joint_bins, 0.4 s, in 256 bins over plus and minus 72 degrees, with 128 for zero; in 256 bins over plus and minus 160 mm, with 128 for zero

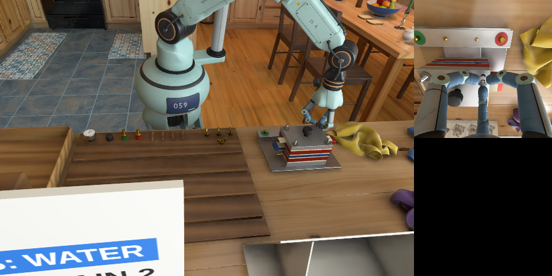R joints -36 42 80 -6 52 -6, 461 352 110, 0 0 -100, 70 72 0, 15, tips 0 -15 133, 13 8 133, -14 8 132. Torso joints 278. Base. Camera 1040 -329 681, -70 32 -63, 38 92 5

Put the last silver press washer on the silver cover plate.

128 129 128 128 127 128 1 128 128 128 128 128 128 128 128 128 128 128 128 128
